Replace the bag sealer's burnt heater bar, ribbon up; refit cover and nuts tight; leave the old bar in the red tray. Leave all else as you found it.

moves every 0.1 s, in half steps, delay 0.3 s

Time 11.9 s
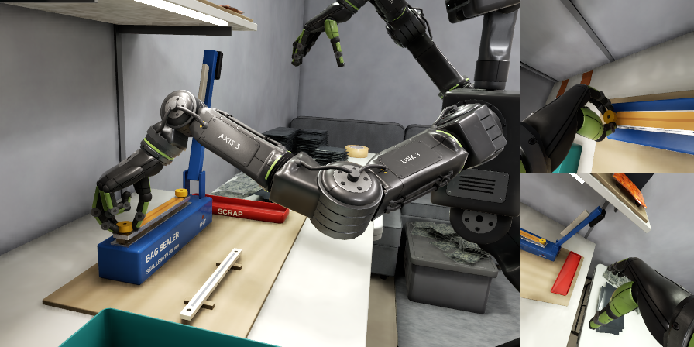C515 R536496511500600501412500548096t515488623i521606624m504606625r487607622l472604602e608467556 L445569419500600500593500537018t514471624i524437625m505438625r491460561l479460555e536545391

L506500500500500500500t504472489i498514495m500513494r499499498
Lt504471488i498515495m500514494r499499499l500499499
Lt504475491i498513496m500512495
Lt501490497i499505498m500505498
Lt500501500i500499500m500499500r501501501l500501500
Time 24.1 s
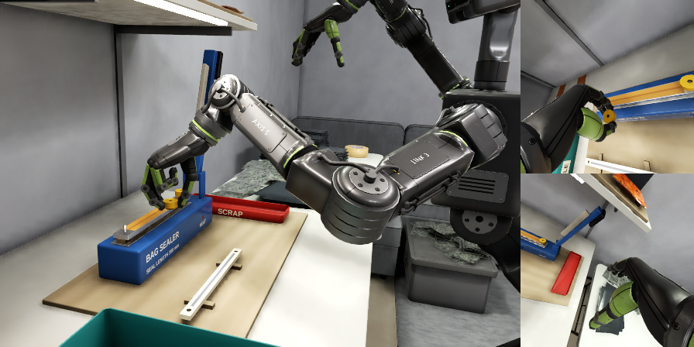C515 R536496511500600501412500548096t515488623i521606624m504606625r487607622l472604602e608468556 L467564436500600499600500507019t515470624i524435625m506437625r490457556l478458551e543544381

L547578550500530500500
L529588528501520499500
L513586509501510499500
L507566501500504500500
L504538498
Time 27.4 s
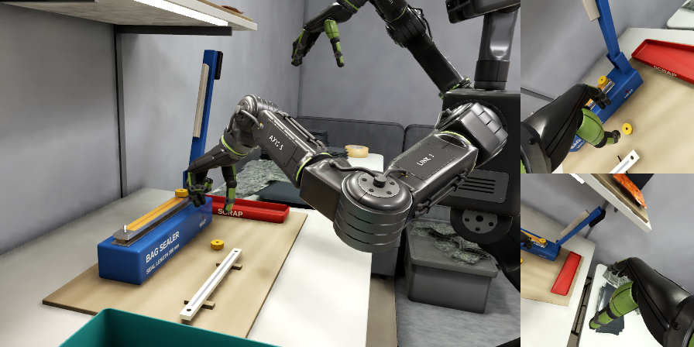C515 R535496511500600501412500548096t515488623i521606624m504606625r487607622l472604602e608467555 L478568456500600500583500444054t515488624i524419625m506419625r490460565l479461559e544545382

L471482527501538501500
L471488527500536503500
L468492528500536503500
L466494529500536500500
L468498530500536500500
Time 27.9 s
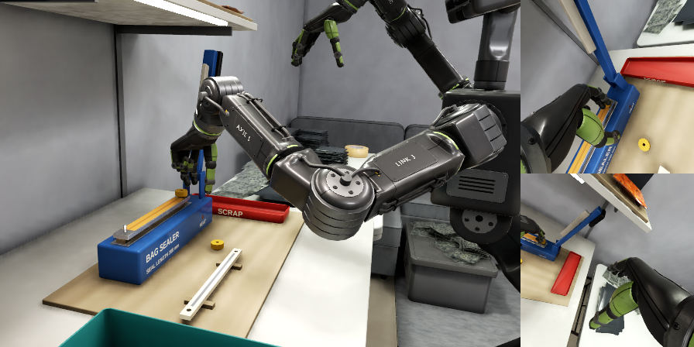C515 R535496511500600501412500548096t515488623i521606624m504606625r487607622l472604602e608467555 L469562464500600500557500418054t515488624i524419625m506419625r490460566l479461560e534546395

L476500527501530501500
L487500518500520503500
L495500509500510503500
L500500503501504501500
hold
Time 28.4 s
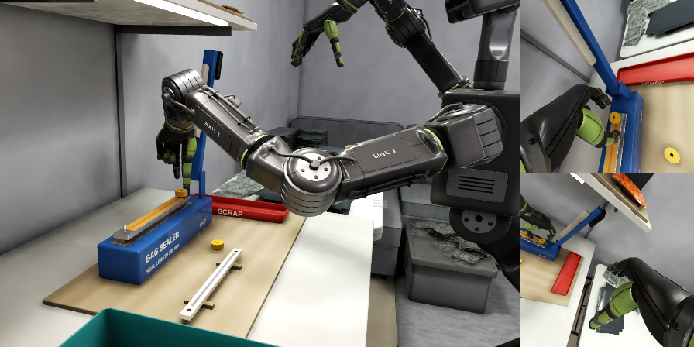C515 R535496511500600501412500548096t515488623i521606624m504606625r487607622l472604602e608467555 L460561471500600500530500405054t515488624i524419625m506419625r490460566l479461560e527543410

L506500500500500500500
hold
hold
hold
hold
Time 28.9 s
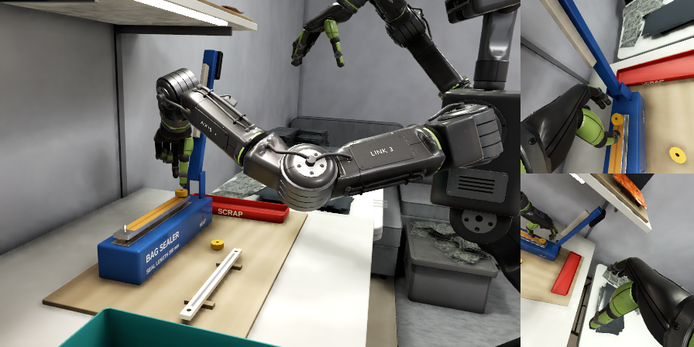C515 R535496511500600501412500548096t515488623i521606624m504606625r487607622l472604602e608467555 L460561472500600500528500404054t515488624i524419625m506419625r490460566l479461560e526542412

L506500502
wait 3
L506510500t500494500i500505500m500505500
L506520500501500501500
L506526500i500505500m500505500
L506528500t500496500i500504500m500505500
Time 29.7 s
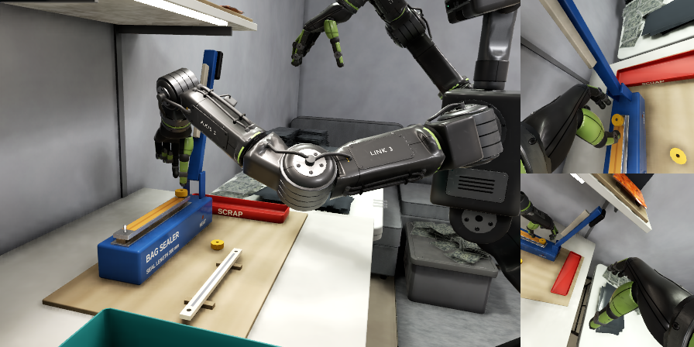C515 R535496511500600501412500548096t515488623i521606624m504606625r487607622l472604602e608467555 L460561472500600500528500404054t515488624i524419625m506419625r490460566l479461560e526542412

L506526500i500504500m500505500
L506522500t499497500i500504500m500505500
L506514500t499497500i500504500m500505500
L506506500t500497500i500504500m500505500
L506504500t500496500i500504500m500505500
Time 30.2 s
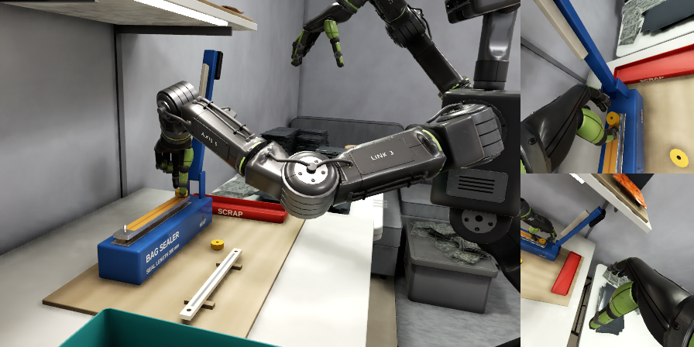C515 R535496511500600501412500548096t515488623i521606624m504606625r487607622l472604602e608467555 L459567472500600500528500404039t516481624i524426625m506427625r490460566l479461560e527546411

L506502500t500496500i500504500m500505500
Lt500496500i500504500m501505500
Lt500496500i500504500m501505500
Lt500496500i500504500m500501500
L506500500500494500500t500499500i500504500m500500499
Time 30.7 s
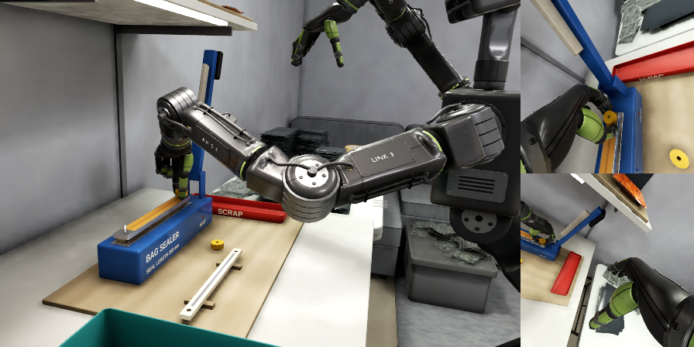C515 R535496511500600501412500548096t515488623i521606624m504606625r487607622l472604602e608467555 L459569472500600500528500404026t515476624i524433625m506436625r490460566l479461560e528547411

L506500500500460500500t500495499i500502499m500504498
L506500500500424500500t502483495i499507498m499510496r500499498l500500498
L506498500501408501500t504476492i498509497m499513495r500500497l501500497
L506498500503404500500t504476492i498510497m499513495r500500497
L504498501503404500500t504474491i498512496m500514494r500500497l501499497
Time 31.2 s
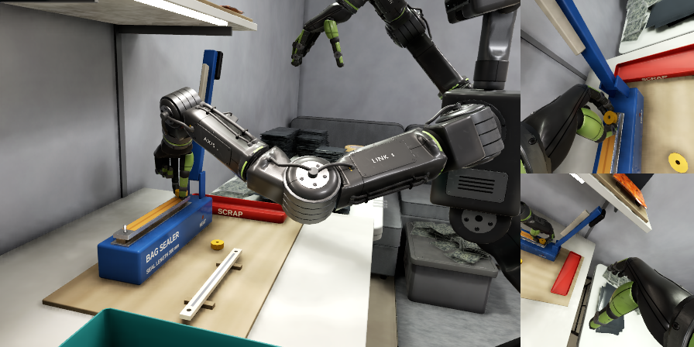C515 R535496511500600501412500548096t515488623i521606624m504606625r487607622l472604602e608467555 L459569472500600500547500412021t514473624i524437625m507437625r490460566l478461560e530549406

L504498501500412500500t504471489i498514495m499516493r500500497e481498552
L506498502500446500500t505469488i498515495r500500497l501500498
L504498504500480500500r500500497l500500498
Li498515494l500500498
Lt505469487r500499497l500500498
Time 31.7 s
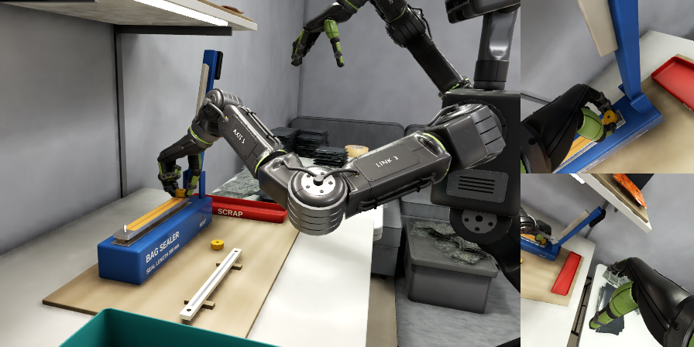C515 R535496511500600501412500548096t515488623i521606624m504606625r487607622l472604602e608467555 L459569472500600500597500476018t514471624i523437625m506439625r490460561l479460555e530549407

hold
Ll500499499
Lt504476492i498511496m500511495
Lt501492498i499504499m500504499l500500501
Lt500501500i500499500m500499500r500500501l500501501
Lt500503500i500497500m500497500
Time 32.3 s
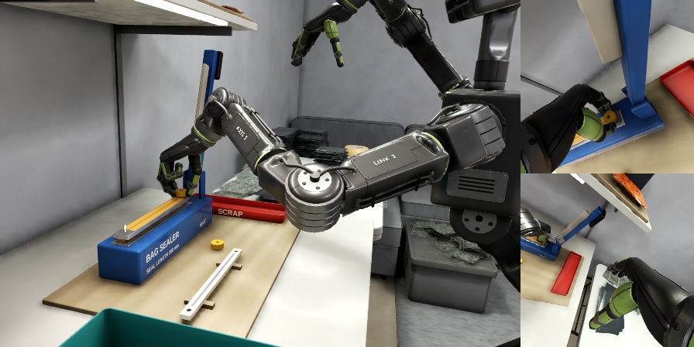C515 R535496511500600501412500548096t515488623i521606624m504606625r487607622l472604602e608467555 L459569472500600500598500480019t514472624i524437625m505439625r490459557l478460552e530549407

Lt500504500i500495500m500495500
L506500500t501509500i500489500m501487499r500501504l501500502
Lt502508500i500492500
Lt501504500i500495500m501493500l500500504
Lt501500500r500500502
Lr500500502l500500503
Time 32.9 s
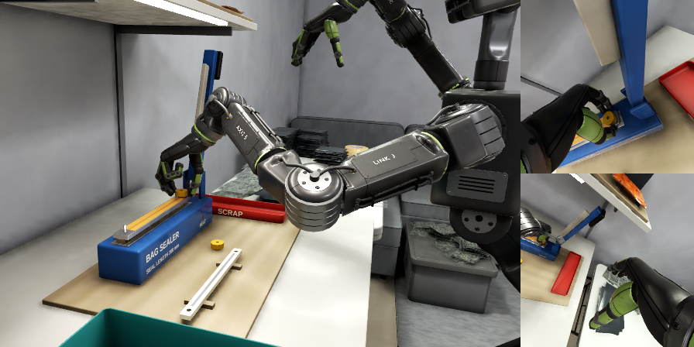C515 R535496511500600501412500548096t515488623i521606624m504606625r487607622l472604602e608467555 L459569473500600500598500480039t514481624i524427625m505427625r490460561l479461554e529549408

L504500498500506500500m501501500r500500502
L504500498500538500500r500500502l500500502
L503500500500566500500r500500502
L495500503501550501500
L489498509r500500501
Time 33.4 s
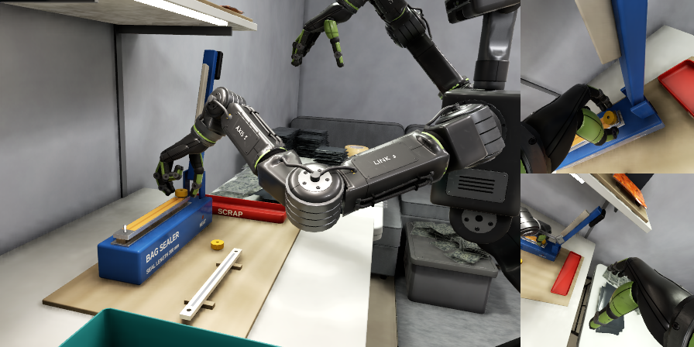C515 R535496511500600501412500548096t515488623i521606624m504606625r487607622l472604602e608467555 L459569473500600499595500468040t515481624i524426625m506426625r490460564l478461559e530549406

L493500529l501500500
L493500542
L477498538t501495500
L460500521t501491500
L458500490t498488499
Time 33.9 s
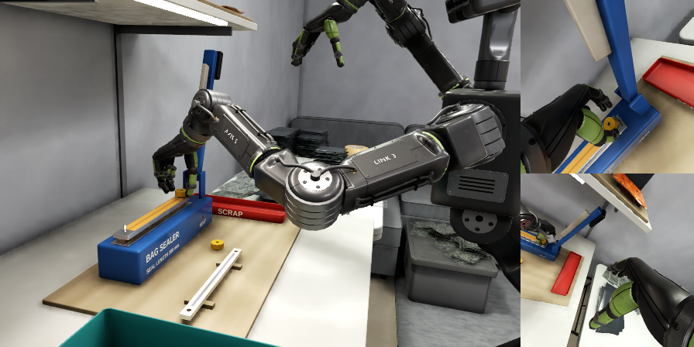C515 R536496511500600501412500547096t515488623i521606624m504606625r487607622l472604602e608467555 L457569477500600500585500448047t514488624i524426625m507426625r490460565l479461559e529549410

L473500461t495491499
L504500447t495496499
L531500456t498501500
L546498487t500504501
L548498518t501505501
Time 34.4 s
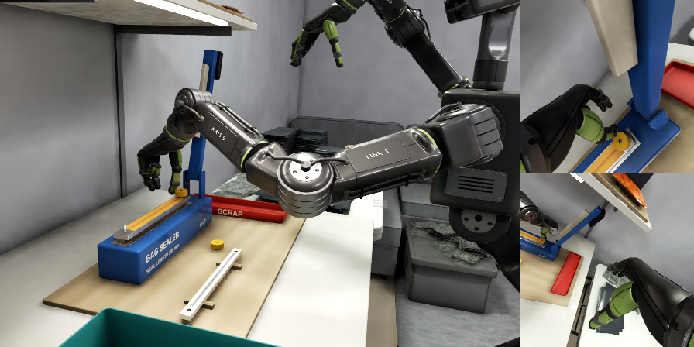C515 R535496511500600501412500548096t515488623i521606624m504606625r487607622l472604602e608467555 L449569474500600500585500448035t515476624i524426625m507426625r490460566l479461559e527547412

L532500539
L510500549t506502500
L481500542t508497500
L459500525t507490500
L457500491t502487499
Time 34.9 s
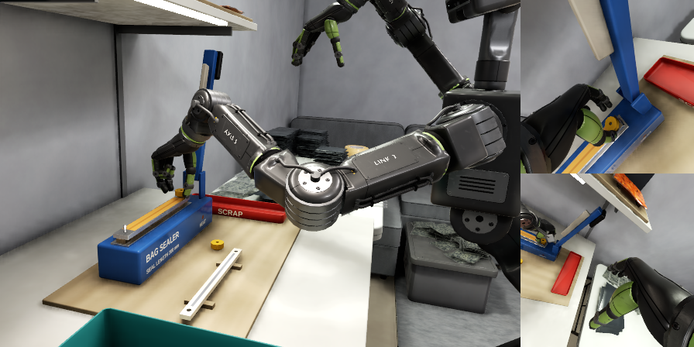C515 R536496511500600501412500547096t515488623i521606624m504606625r487607622l472604602e608467556 L457569477500600500585500448048t511490625i524426625m507426625r490460566l479461559e529549410

L472502462t497489499
L502500449t496495499
L531500453t495500500
L547500483t496504501e502504494
L549500520t498508501
